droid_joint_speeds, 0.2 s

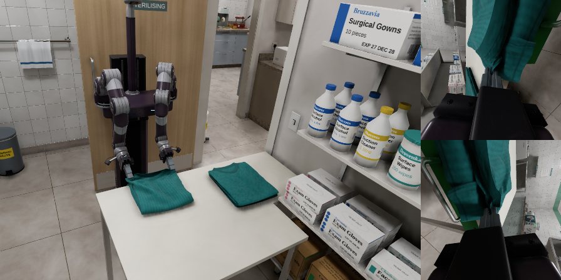R joints -4 57 64 80 2 -86 -89, 455 -169 839, 91 3 -42, 42 0 91, 4. L joints -29 50 77 62 25 -74 -85, 460 73 838, 91 -4 -41, -41 0 -91, 4. Torso joints 799. Base. Camera 1722 -497 1815, -74 47 -48, 49 87 10

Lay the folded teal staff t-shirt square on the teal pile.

[-0.02, -0.18, 0.04, 0.16, 0.04, -0.03, 0.01, 1.00, -0.07, -0.23, 0.07, 0.20, 0.10, -0.02, 0.01, 1.00, 0.000, 0.000, 0.000, 0.00]
